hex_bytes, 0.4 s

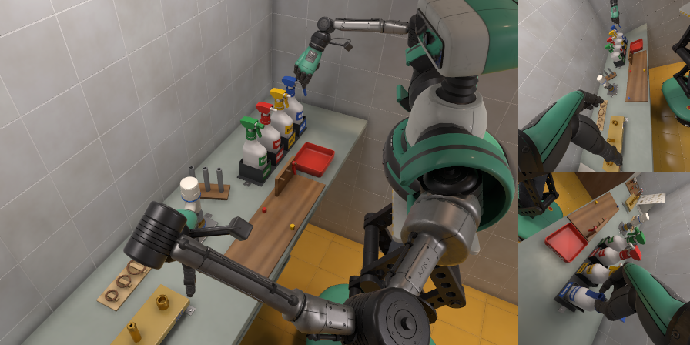R 166 766 1346, -14 94 30, -48 20 -85, 5, tips 16 32 124, 16 59 126, 7 44 66, -10 42 59, -22 41 54. L -125 564 404, 0 100 0, 11 0 -99, 96, tips 15 12 123, 21 -106 124, 4 -106 125, -13 -107 122, -28 -104 102. Base. Camera 1823, -1 67 74, 100 2 0

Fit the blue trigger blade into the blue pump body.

78B81382087B82B7F6FFF800800800800800800800800800800800800800800800800800800800800800000800800800800800800800800800800800800800800800800800800
